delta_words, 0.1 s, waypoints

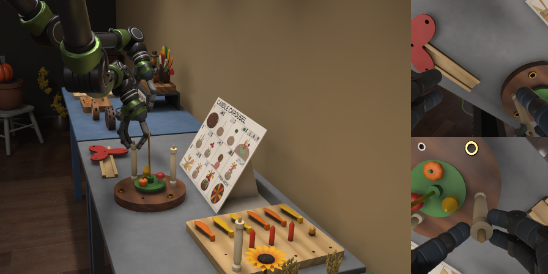R -218 522 1456, -1 100 0, -91 -1 41, 16, tips 0 -17 143, 12 16 146, -12 16 145. L -221 436 1674, -6 99 -12, 79 -3 -61, 75, tips 0 47 145, 12 -46 147, -12 -45 147. Base. Camera 685, 1 32 95, 100 -3 0

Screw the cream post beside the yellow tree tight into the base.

R right 1 up 1 away 2 ccw 45 close 1t500501500i500499500m500499500 L right 1 tipaway 0 open 1t500501500i500500500m500501500 B500500500
